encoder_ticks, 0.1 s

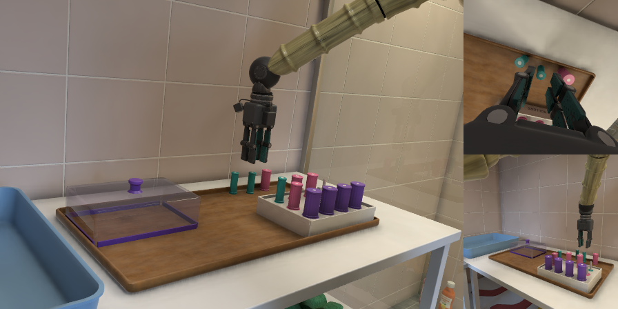R joints 124 27 24 84 134 53 -150, 858 -316 118, 0 0 -100, -12 -99 0, 32. Torso joints 685. Camera 96 612 372, 66 -72 -21, -72 -69 11
3457,2358,2321,3002,3576,2654,341,32,685

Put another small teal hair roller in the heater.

3448,2356,2320,3001,3571,2639,345,32,686
